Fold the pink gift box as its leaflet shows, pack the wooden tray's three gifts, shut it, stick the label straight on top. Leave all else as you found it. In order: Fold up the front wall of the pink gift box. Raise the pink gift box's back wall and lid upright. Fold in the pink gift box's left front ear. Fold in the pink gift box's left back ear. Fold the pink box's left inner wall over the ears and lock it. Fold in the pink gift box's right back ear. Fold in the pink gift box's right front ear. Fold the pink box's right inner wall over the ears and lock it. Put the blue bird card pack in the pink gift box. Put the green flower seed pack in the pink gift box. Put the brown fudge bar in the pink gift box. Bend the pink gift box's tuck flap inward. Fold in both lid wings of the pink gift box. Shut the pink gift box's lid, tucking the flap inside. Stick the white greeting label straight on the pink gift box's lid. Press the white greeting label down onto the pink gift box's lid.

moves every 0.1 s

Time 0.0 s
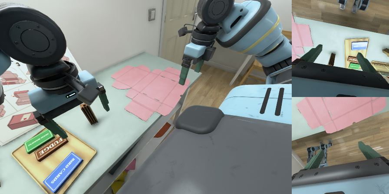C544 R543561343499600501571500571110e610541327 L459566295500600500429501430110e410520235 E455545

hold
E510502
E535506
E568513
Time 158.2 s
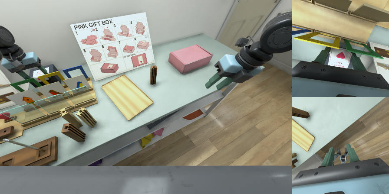C553 R566579325478597513598521502040e632527264 L362600357498600503411500454065e379535280 E500553

hold
hold
hold
L499500499500500500492
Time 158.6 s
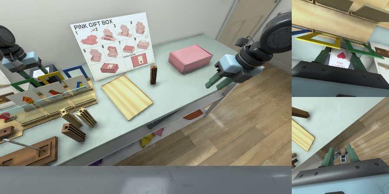C553 R566579325478597513598522502040e632527264 L363600357498600503411500454065e380535280 E500553

L497500498500500500483
L496500498
L496500498500500500491
L495501498
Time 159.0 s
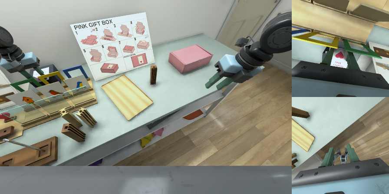C553 R566579325478597513598522502040e632527264 L361600356498600503411500454039e379535280 E500553

L495501497500500500491
L495500497
L495499498500500500491
L496500498
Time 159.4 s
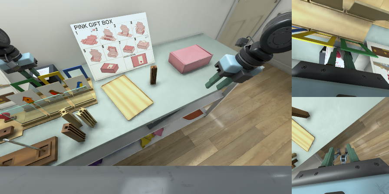C553 R566579325478597513598522502040e632527264 L359600355498600503411500454021e378535279 E500553

L496501498500500500491
L495500498
L495500497500500500488
L495500497
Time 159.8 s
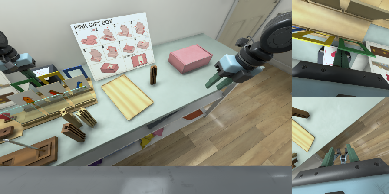C553 R566579325478597513598522502040e632527264 L358600355499600504411501454000e377535278 E500553

L493501496
L493501496
hold
hold
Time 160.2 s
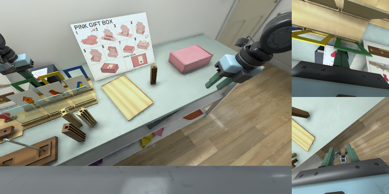C553 R566579325478597513598521502040e632527264 L356600354499600503411500454000e377536278 E500553

L500500501
L501495502
L502490504
L503486506
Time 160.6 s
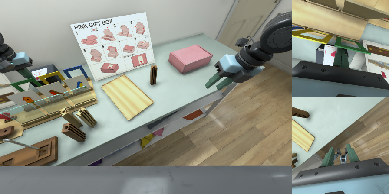C553 R566579325478597513598521502040e632527264 L356598354498600503411500454000e378535279 E500553

L503485508
L502483506
L502480505
L502478504
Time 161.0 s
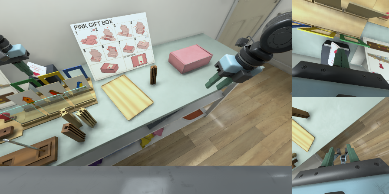C553 R566579325478597513598521502040e632527264 L357590357498600503411500454000e381533281 E500553

L503477503
L503474502
L503473501
L503473500
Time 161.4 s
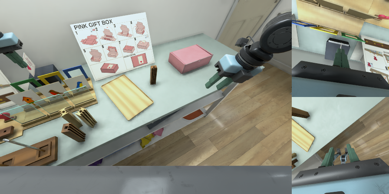C553 R566579325478597513598521502040e632527264 L358579358499600503411500454000e383528282 E500553

L503476499e505487501
L502486499e502490499
hold
hold
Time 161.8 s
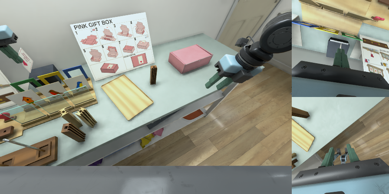C553 R566579325478597513598522502040e632527264 L359573357498600503411500454000e383524282 E500553

hold
hold
hold
R496500505500500500460 L503491500505500502500
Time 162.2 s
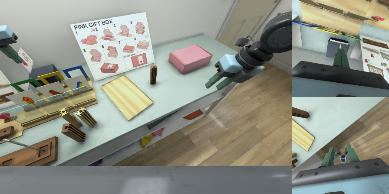C553 R566579325478597513598522502040e632527264 L359573357498600504411500454000e383524282 E500553

R491500511 L507482499510501504500
R488500513499500501500 L513475497513502504500
R489500514 L519472497515502504500
R488501516499500501500 L526471497515502503500
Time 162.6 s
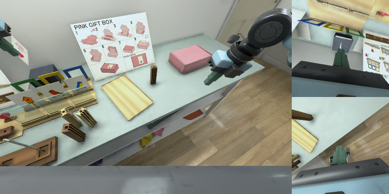C553 R561579331477597512597523502000e628527270 L366562357492597524410504456000e372519268 E500553

R484501520 L537476494511504500500e486492476
R480501525499500501500 L547484492506505496500e493493486
R479500527499501501500 L552492490501506493500e498495494
R479501527499501501500 L554498490498506491500e501498500
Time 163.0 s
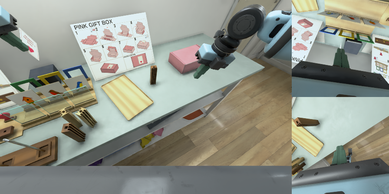C553 R553579342476597511597524501000e619526279 L386556353500595532408512464000e368516261 E500553

R479500527499500501500 L555500489497506490500e503499505
R478500526499500502500 L556501489496507490500e504499506
R478500526499500502500 L554500489496507490500e506498509
R479500526499500501500 L555500489496506490500e507497509
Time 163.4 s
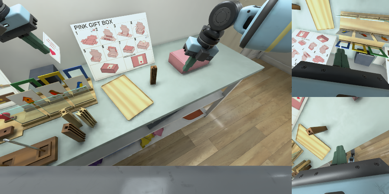C553 R543580354474596508596526500000e608526288 L409556348517595526407524471000e369516263 E500553

R482501523499500501500 L555501489496506490500e507500510
R484500521 L555500489496506490500e508499511
R486500517499501501500 L554500489496506490500e509498511
R488500514 L555499489497507489500e510500513
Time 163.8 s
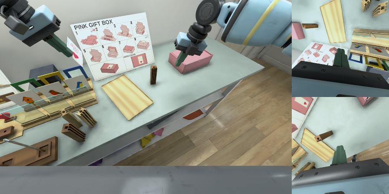C553 R537580362473596507596527499000e596527295 L433556344532593519409536478000e373515268 E500553

R494501508 L554499489497507490500e511501514
L553499489496506490500e513500515
L554500489496506490500e515501517
L554502490497506490500e515503517
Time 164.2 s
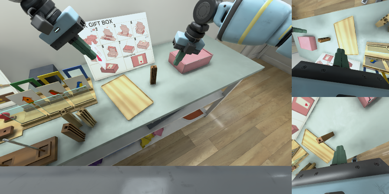C553 R536580363473596507596527499000e594528296 L457556339547588510414548484000e379515274 E500553

L554504493498506490500e517503518
L553508495499506490500
L552511498500506490500
L552515500500505490500
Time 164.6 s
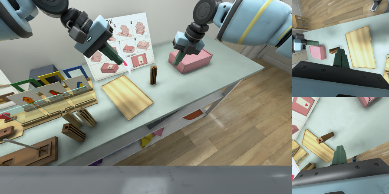C553 R536580363473596507596527499000e594528296 L480560337560580504421560490000e387518283 E500553

L550517502501505491500e524514521
L549519503502505491500e525515520
L549520503502505491500e527517520
L547519504502504491500
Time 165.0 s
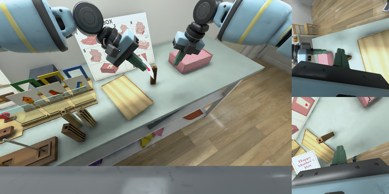C553 R536580363473596507596527499000e594527296 L502568338570571501429570498000e398524292 E500553

L539515503501503493500
L527510502501502495500
L513506501
L504502500
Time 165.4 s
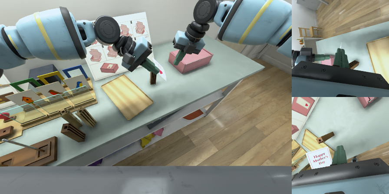C553 R536579363473596507596527499000e594528296 L512572339574567500433574500000e406531296 E500553

hold
L499500500
hold
hold
L499500500
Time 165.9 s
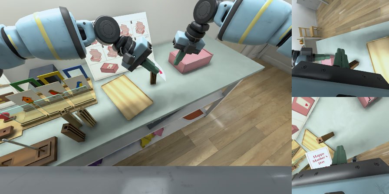C553 R536579363473596507596527499000e594528296 L512572339574567500433574500000e406531296 E500553

L499500501
hold
hold
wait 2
B501498501
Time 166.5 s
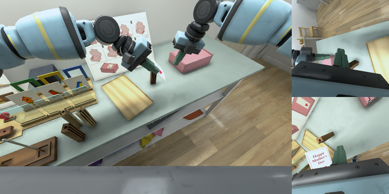C553 R536579363473596507596527499000e594528296 L511572339574567500433574500000e406531296 E500553

B502495502
L500501500500501500500 B502492503
B503490504
B504488506
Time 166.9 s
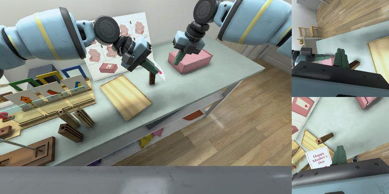C553 R536579363473596507596527499000e593528296 L511572339574567499433574501000e405531297 E500553

B504486507
B505484507
B506482508
B506480509
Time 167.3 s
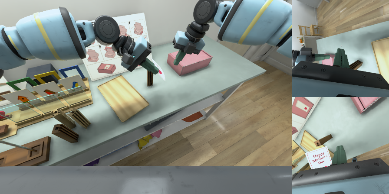C553 R536579363473596507596527499000e593528295 L511572339574567499433574501000e405531297 E500553

B507478510
B508476511
B508474512
L501500501 B509472512
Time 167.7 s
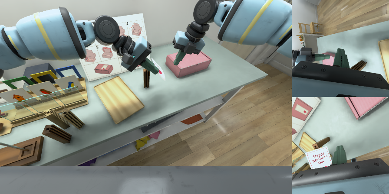C553 R536579363473596507596527499000e593528295 L511572339574567499433574501000e405531296 E500553

B510470513
B510469514
B510468515
B511467515
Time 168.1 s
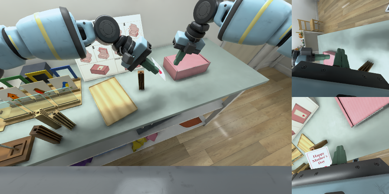C553 R536579363473596507596527499000e593528295 L511572339574567499433574501000e404531296 E500553

B511465516
B512463516
B512463517
B512462517
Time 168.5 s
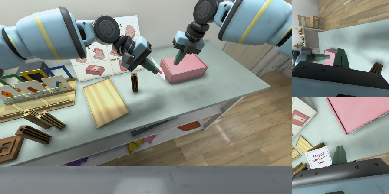C553 R536579363473596507596527499000e592528295 L511572339574567499433574501000e404531296 E500553

B513461518
B513461518
B513460518
B513460518
